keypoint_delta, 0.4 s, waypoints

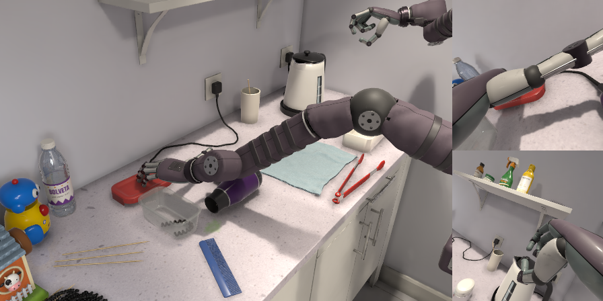R 436 372 1381, -68 73 -1, -69 -64 33, 8, tips 16 24 122, 16 60 123, 7 35 79, -9 32 70, -22 32 62. L -163 691 955, -31 91 29, 84 40 -36, 104, tips 140 -4 37, 22 -119 138, 4 -127 140, -14 -121 134, -27 -98 121. Camera 689, 0 51 86, 100 0 0

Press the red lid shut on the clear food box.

R500500500497497501503503498t500500500i500500500m500500500r500500500l500501500 L500504500504502498496498501t500500500r500501500l500501500
